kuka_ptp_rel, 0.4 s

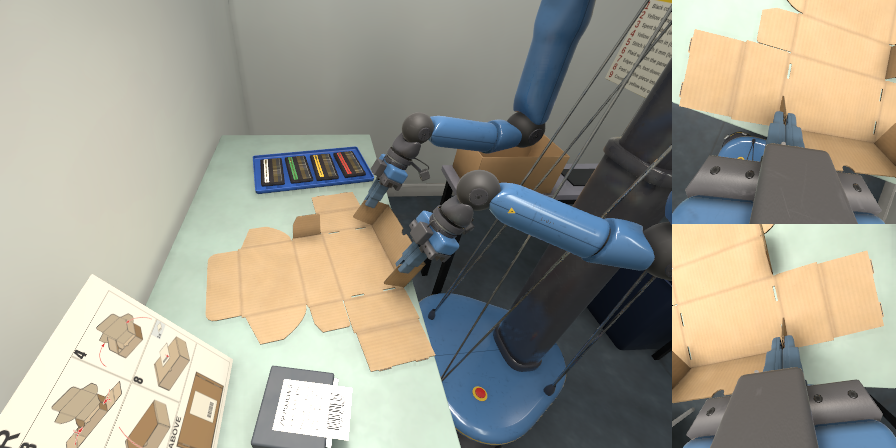R joints -8 -13 115 2 -74 4, 455 -151 88, 46 11 -88, 10 -99 -7, 5. L joints -29 -14 116 -14 -77 40, 423 86 88, 48 0 -88, 17 -98 9, 4. Torso joints 741. Base. Camera 639 563 635, -9 -75 -65, -99 11 2

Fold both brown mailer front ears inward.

R: PTP_REL {A1 -7.00, A2 -1.86, A3 0.32, A4 -1.59, A5 1.93, A6 -37.65}
R: GRIP(7.2)
L: PTP_REL {A1 -6.86, A2 1.50, A3 -2.60, A4 -1.65, A5 0.55, A6 -37.40}
L: GRIP(7.0)
